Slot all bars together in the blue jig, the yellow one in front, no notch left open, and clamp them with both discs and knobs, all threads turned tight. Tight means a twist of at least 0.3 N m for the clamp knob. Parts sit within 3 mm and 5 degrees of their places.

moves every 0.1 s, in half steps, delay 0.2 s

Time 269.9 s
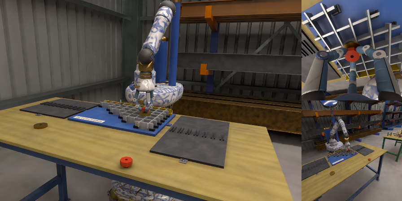C513 R494565498501600500479500598030t500479645i521509645m481516646e518442547

R504496501500556500500
R504496501500520500500i460485471m533473472
hold
hold
Rt500522488i468488480m528480481
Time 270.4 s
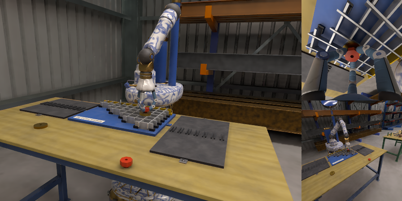C513 R493565498500600500533500595030t500479645i521509646m481515646e525445547

Rt500508497i488495496m510492496
R504498501501496498500t500499500i501500500m500501500
Rt500499500m499501500
R504498501500490500500t500499500i501501500m499501500
R503498500500476500500t500499499i500501499m498501499
R503500500500442500500t500496500i502503500m496502500
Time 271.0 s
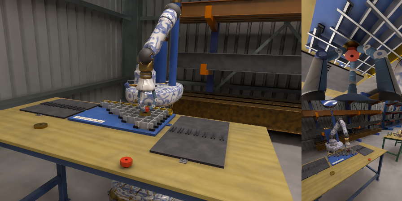C513 R494564498500600500530500595035t500475646i524510646m479516646e525445547

R502500501500406500500t500495500i503504500m495500500
R500500500498392499500t500494501i503505500
R500500500498390499500t500497501i501503500m497499501
R500500500500390500500
R499500502500390500500m499499500
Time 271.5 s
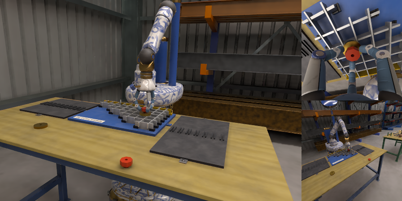C513 R494564498501600500461500592045t500469646i527515646m475516646e518441547

R499500502500390500500
R500500500500390500500
R500500500500392500500
R498498499498392499500
R500498500498390499500e474494501
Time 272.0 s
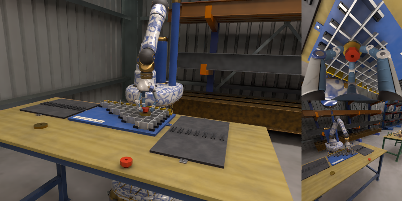C513 R494565498500600500401500512046t500469647i527516646m474515646e508438547

R499500502500390500500
R500500500500390500500
R500500500500390500500
R500500500500392500500
R500500500500398500500
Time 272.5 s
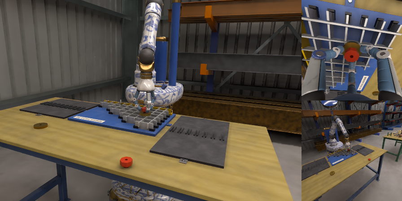C513 R494565498501600500439500421046t500469647i527516646m474515646e501437547

R500500500500436500500
hold
hold
hold
Rt500503500i498499500m502499500
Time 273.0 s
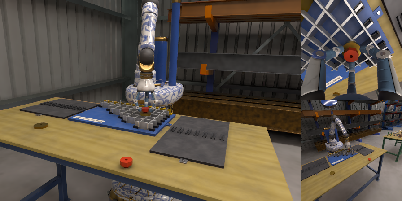C513 R494565498501600500494500400046t500469647i527516646m474515646e495436547

Rt500506500i496498500m504498500
R500500500500502500500
R500500500500504500500t500506500i496498500m504498500
R500500500500508500500t500500499i496498500m504498500
R500500500500520500500t500500499i496498500m499500500
R500500500500550500500i496498500m499500500
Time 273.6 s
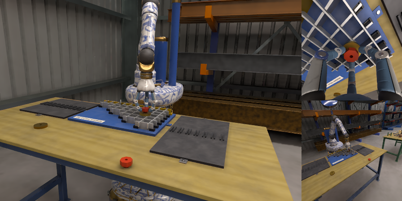C513 R494565498501600500491500400037t500474647i523514646m477514647e496436547

R500500500500578500500i496497500
R500500500500590500500t500506498i492496497m509494497
R499500502501592498500t500518492i477488487m524485487
R500500503501592498500t500529485i466482474m536478475
R500498503500592500500t500530483i463480470m537476471
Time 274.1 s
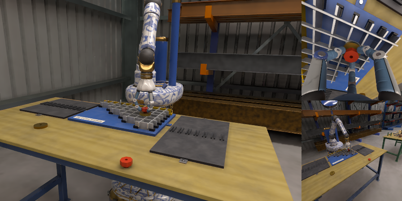C513 R494565498500600500443500418035t500474646i521511647m477515647e499437547

R500498503500592500500
R500498503500586500500t500528484m535475472
R502496501500554500500
hold
hold
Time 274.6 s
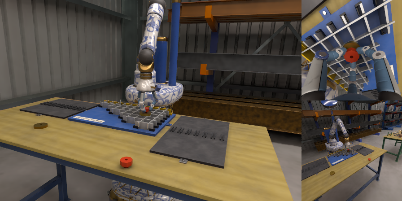C513 R494565498501600500401501489030t500477645i520510646m481516646e505438547

hold
R503498502500536500500m534474472
R503498502500574500500
R503496502501586498500e533508502
R503496502501588498500
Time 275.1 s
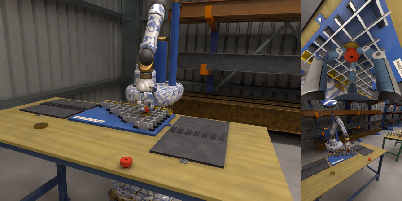C513 R494565498501600500400501509030t500477645i520510646m481516646e507438547

R503496502502588501500
R503496502500582500500
R506496502500550500500
R506496502500518500500
Ri462482471m533473473
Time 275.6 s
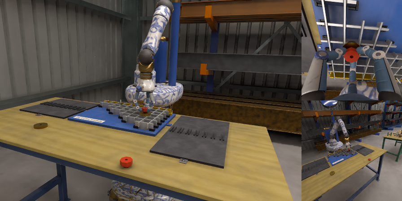C513 R494565498500600500438500578030t500477645i520510646m481515646e515441547

R504496501
R504496501501504498500
R504496501501534498500
R504496501500566500500
R506496502500580500500
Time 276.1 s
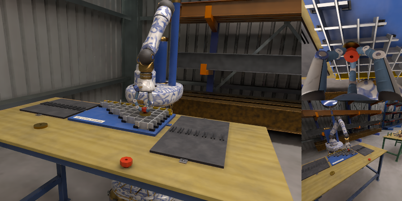C513 R494565498500600500446500584030t500477645i520510646m481515646e516441547

R507496500501582498500m532472473
R506496499501582498500
R506496499500578500500
R506496499500550500500
hold
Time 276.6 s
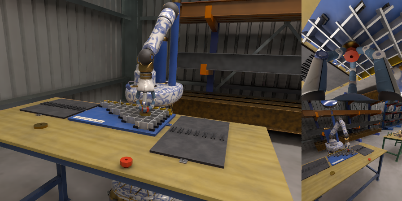C513 R494565498500600500520500598030t500477645i521509646m481515646e525445547

Rt501529484i460484471m530471473
hold
Rt501523489i469486481m527479481
Rt500508497i488495495m509491496
Rt500499500i501500500m499500500
Rt500499500m499500500
R504498498500496500500t500498500i500501500m498500500
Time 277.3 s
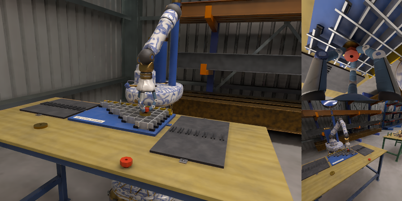C513 R494565498500600500534500594032t500476646i522509646m482516646e526445547

R503498500500490500500i500501499m498500499
R502500501500478500500t500496500i500502499m496501500
R500500500500448500500t500498500
R498498499500420500500t500499500
R498498499500406500500m499501500
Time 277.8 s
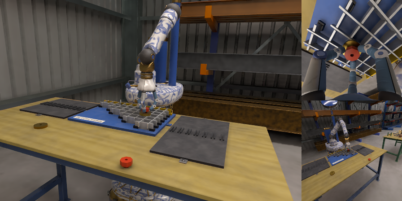C513 R494565498500600500515500599041t500471646i526512646m478517646e524444547

R500500500500404500500
R500500500500404500500i502501500m498500500
R500498500500404500500t500499500i502502500m498499500
R500498500500406500500
R500500500500406500500m498499500
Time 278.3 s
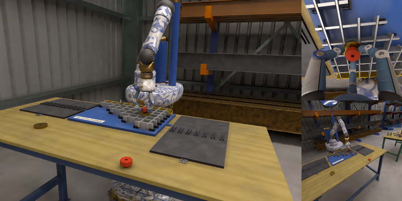C513 R494565498500600500438500579042t500472646i526513646m477518646e516441547

R500500500501404498500t500499500i500502500m498499500
R500498500501404498500t500498501
R500498500498406499500
R500500500498406499500m499499501
R500500500500404500500
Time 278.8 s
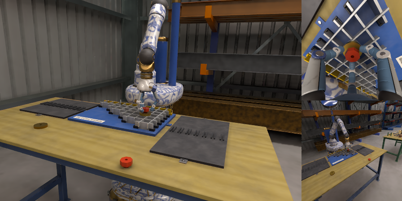C513 R494565498500600500400500500045t500470646i527515646m474516646e507438547

R498500499500412500500
R500498500500446500500
R500498500500480500500
hold
hold
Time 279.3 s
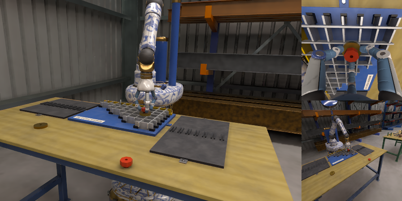C513 R494565498500600500423500436046t500469647i527515646m473516647e501437547

R499500502500502500500t500503500i498499501m503498500
Rt500505500i496498501m505497500
R500500500500502500500t500505500
R500500500500504500500t500505500i495497500m505497500
R500500500500510500500t500505500i494497500m501499500
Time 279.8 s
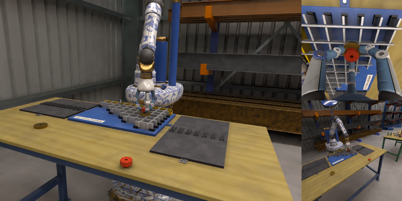C513 R494565498500600500423500436041t500472647i525514647m476514647e501437547

R500500500500520500500t500505500i494497499m500500499
R501500498500542500500t500501499i498499499m504498498
R500500500500566500500t500513494i483491491m519487490e524504501
R500500500500576500500t500523488i472485482m530479481
R502498501500578500500t500530483i465482475m535473474
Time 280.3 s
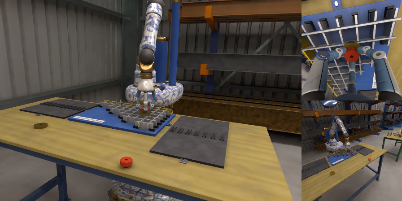C513 R494565498500600500410500457035t500475647i521511647m477516647e502437547

R501498498500580500500t500532481i462483472m534469471
R501498498500574500500i460486472m531467471
R501496498500546500500i459490473m528464472
R501496498500518500500i458493473m526462471
Ri458494473m526460471
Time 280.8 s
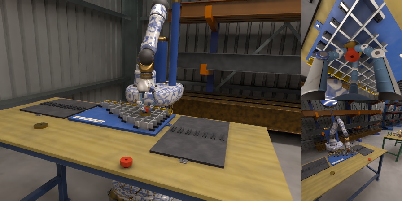C513 R494565498501600500403500523030t500479645i523503645m487521645e509439547

Ri458496473m525459470
Rt500523488i465494480m524466477
Rt500508497i488497496m509490496
R501494498t500499500i501500500m500501500
R501492498t500499500m499501500
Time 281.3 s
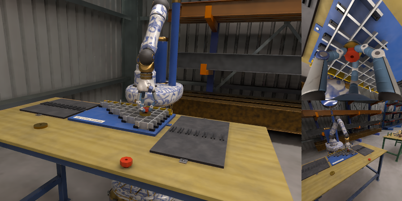C513 R494565498501600501404500526030t500478645i522503645m486521645e509439546

R500492500t500498499i501501499m499500499
R502486501t500498499i501501499m499499499
R500476500t500494500i505505500m494500500
R496462499500496500500t500488501i511511501m487502500
R486456499500492500500t500483501i513515501m481500501
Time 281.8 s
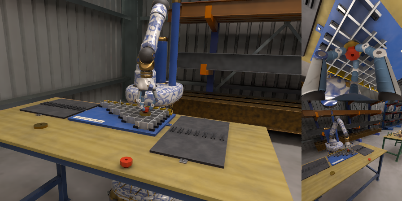C513 R495563498501600501404500527036t500475645i525504645m484524645e509438548

R462462494500486500500t500486501i510513501m484499501
R438474489500482500500
R412488484500476500500i502504500m495499500
R392498481500470500500i500502500
R380504480500466500500
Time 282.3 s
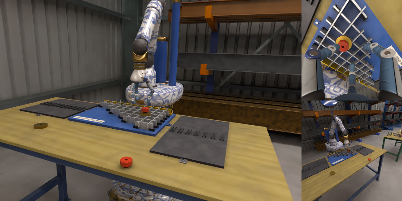C513 R484553496501600500401501515068t500458646i538520646m465522647e504434552

R376504479499466502500
R376506479499466502500
R376506479500464500500
R376506479499464502500
R376506479499466502500
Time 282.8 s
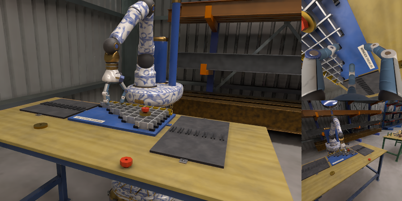C513 R451555490501600500401501483070t500457646i537521646m463522646e490439542

R376506479499466502500e433542462
R376506479499464502500
R377506478499464502500
R374506478499466502500
R377506478499466502500
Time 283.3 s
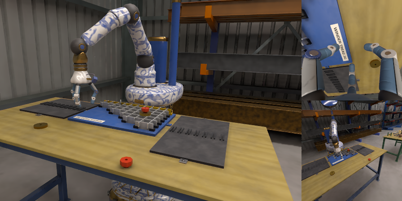C513 R417556484501600501413502452070t500457646i537521646m463522646e470450531

R377508478499466502500
R384516478499466502500
R397526480499468502500
R421544486499474502500
R445558486499480502500
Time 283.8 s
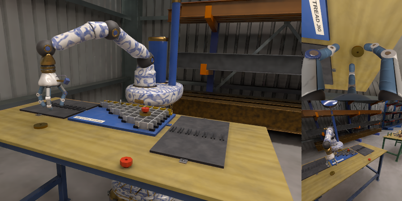C513 R382560477502600501434502425070t500457646i537521646m463522646e441477527

R470558490
R489550494499496502500
R498532496
R500520497
hold
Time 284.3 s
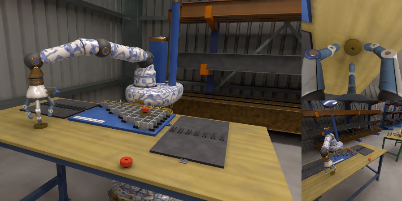C513 R374573476501600501442502419070t500457646i537521646m463522646e433493528

R500504500
hold
hold
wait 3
R501508498497502500500
R502516497497504500500
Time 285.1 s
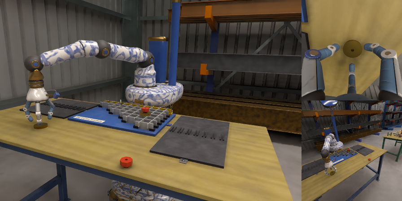C513 R374575476501600501442501419070t500457646i537521646m463522646e433495527

R502518497
R500516497499502502500
R500516500
R502512501500500500500
R500510500
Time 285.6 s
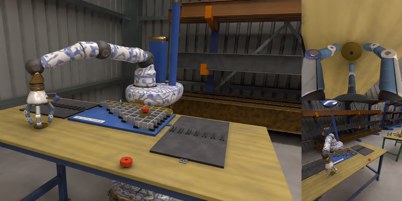C513 R374579475500600499440500420070t500457646i537521646m463522646e433496527

R498506499
R500504500
hold
hold
Rt500502500i498499500m502498500
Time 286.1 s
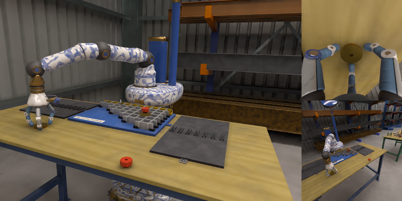C513 R374581475500600499440499420069t500457646i537521646m463522646e433497527

Rt500505500i496498500m504497500
hold
Rt500505500i496498500
Rt500505500i496498500m504498500
Rt500505500i496498500m504498500
Rt500505500i496498500
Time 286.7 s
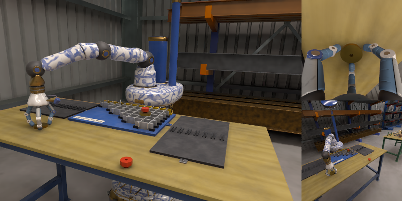C513 R374581475500600499440499420062t500462646i535520646m466520646e433497527

Rt500499500i496498500m504498500
Rt500499500i496498500m504498500
Ri496498500m499500500
Ri496498500
Ri499500500m499501500
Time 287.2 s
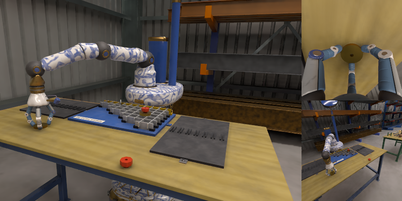C513 R374581475500600499440500420054t500464646i530517646m469518646e433497527

Rt500504499i496497499m506497499
Rt500509498i491494497m511494497
Rt500512497i486492495m515491495
hold
Rm513492496
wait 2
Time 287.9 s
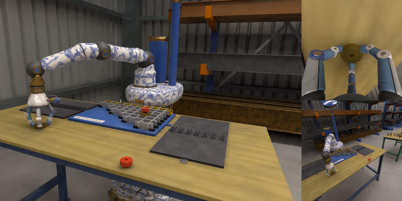C513 R374581475500600499440500420050t500466646i528515646m470517646e433497527

R500494500
R500482500
R500464500
R500448500
R500438500
R500434500
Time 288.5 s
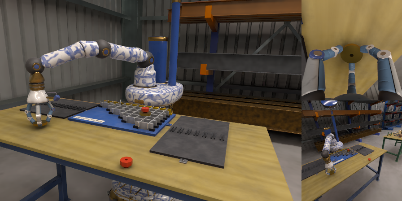C513 R374576475500600499440500420050t500466646i528515646m470517646e434494527

R500438503
R500444503
R500458500
R500474500i487495496
R500486500
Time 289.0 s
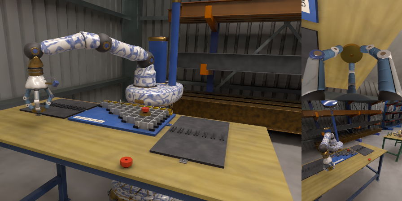C513 R374560475500600499440500420050t500466646i528515646m470517646e435486529

hold
hold
hold
B500503500
B499511500
B497522500
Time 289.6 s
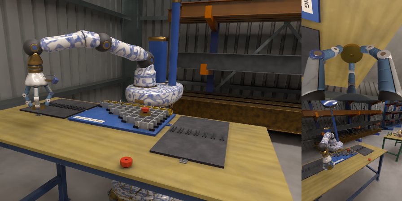C513 R374558475500600499440500420050t500466646i527516646m470517646e435486529

B495532500
B495540500
B495545500
B494547500
B494545500
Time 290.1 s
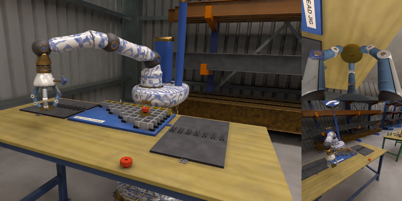C513 R387558472501600499440500420050t500466646i527516646m470517646e447486525

B495540500
B496532500
B497522500
B499511500
Rm515492495 B501508500
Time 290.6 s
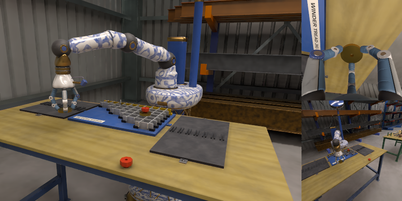C513 R410558465500600499440500420050t500466646i527516646m470517646e472486519

B505517500
B508532500
B512544500
B514551500
B514554500
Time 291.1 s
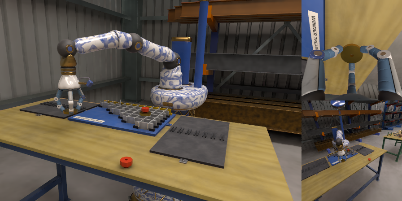C513 R419558459501600499440500420050t500466646i527516646m470517646e482486511

B513551500
B511543500
B508531500
B504517500
hold
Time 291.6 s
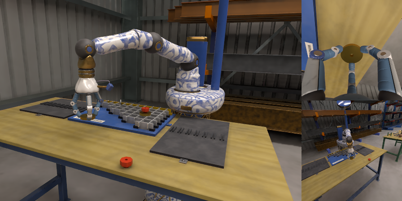C513 R440558443500600499440500420050t500466646i527516646m470517646e501486497

hold
hold
hold
hold
hold
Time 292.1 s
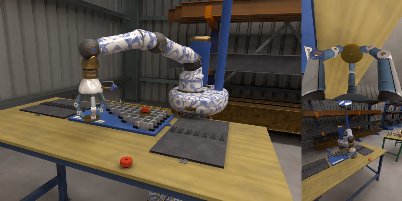C513 R443558441500600499440500420050t500466646i527516646m470517646e504486495

hold
R502496501
R500488503
R500478510
R503472530
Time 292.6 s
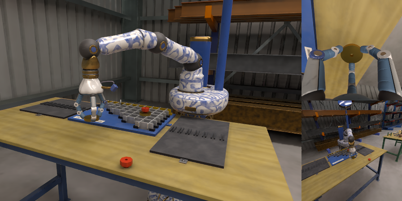C513 R443558441500600499440500420050t500466646i527516646m470517646e504486495

R507472550
R511476576
R512486597
R514492611
R517496618
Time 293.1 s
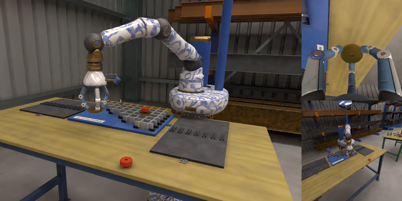C513 R445553454500600499440499420050t500466646i527516646m470517646e508471499

R516498622
R516500622
R516500622
R516498622
R517498620
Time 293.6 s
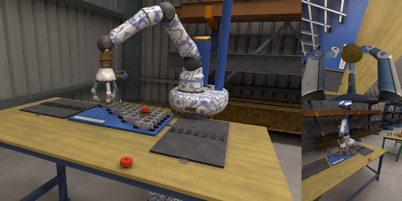C513 R449553490500600499440499420050t500466646i527516646m470517646e514448517

R517500620
R514500621
R514498621
R516500619
R515502614503500500500
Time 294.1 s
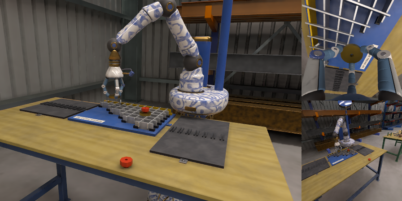C513 R453553523500600499440499420050t500466646i527516646m470517646e517440532

R513508600
R512516581e490500520
R508526556e483508510
R503530532
R500524513
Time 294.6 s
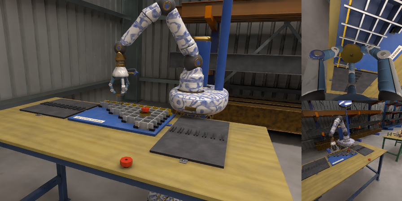C513 R455556547500600499440499420050t500466646i527516646m470517646e516438540

R500514503
R501506498
R500502500
R500500500
hold
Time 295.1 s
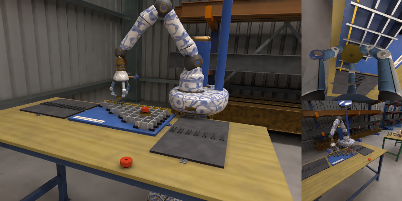C513 R456561549500600500440500420050t500466646i527516646m470517646e512440540

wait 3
R500498497
R498500496
R498502496
R500504497
R501506498
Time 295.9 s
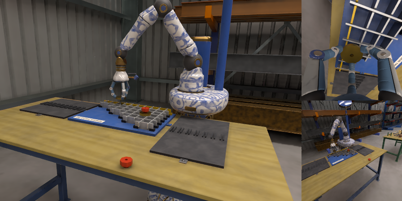C513 R455562549500600500440500420050t500466646i527516646m470517646e512441540

R500504500
R500504500
R500504500
R500502500
R500502500
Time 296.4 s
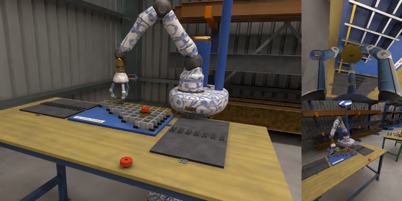C513 R455564548500600500440500420050t500466646i527516646m470517646e511441540

hold
hold
hold
R500504500
R500508500
R500512500
